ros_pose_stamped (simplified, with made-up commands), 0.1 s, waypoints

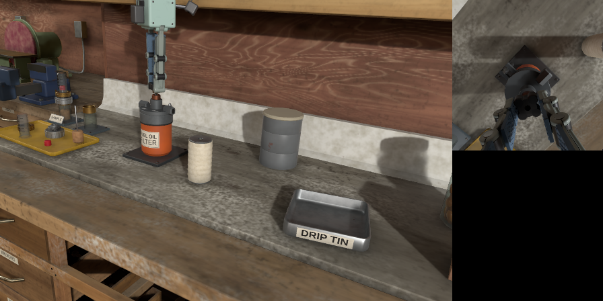R 558 348 185, 0 0 -100, -9 -100 0, 29. Base. Camera 197 -452 342, 55 76 -35, 82 -57 6
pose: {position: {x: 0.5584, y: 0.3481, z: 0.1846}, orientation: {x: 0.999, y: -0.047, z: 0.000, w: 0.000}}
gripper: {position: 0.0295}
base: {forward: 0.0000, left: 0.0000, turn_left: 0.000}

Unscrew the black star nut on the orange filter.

pose: {position: {x: 0.5584, y: 0.3481, z: 0.1876}, orientation: {x: 0.981, y: 0.192, z: 0.000, w: 0.001}}
gripper: {position: 0.0001}
base: {forward: 0.0000, left: -0.0002, turn_left: 0.000}
